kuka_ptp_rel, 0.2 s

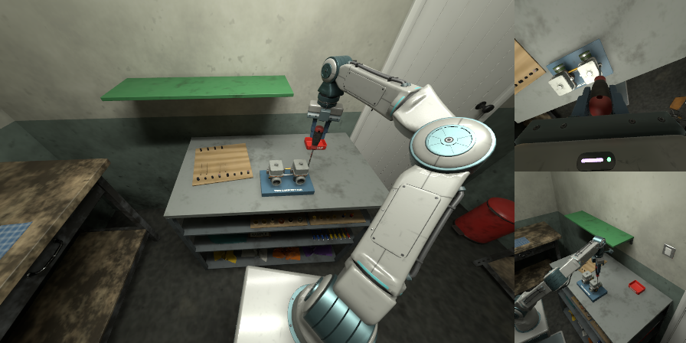R joints 40 45 78 74 -42 95 -141, 598 3 289, -5 1 -100, -15 -99 0, 31. Torso joints 509. Camera 4 161 672, 69 9 -72, 13 -99 0

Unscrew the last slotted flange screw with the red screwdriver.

PTP_REL {A1 -0.85, A2 2.19, A3 2.85, A4 -0.60, A5 -3.73, A6 2.52, A7 -19.68}
GRIP(22.6)
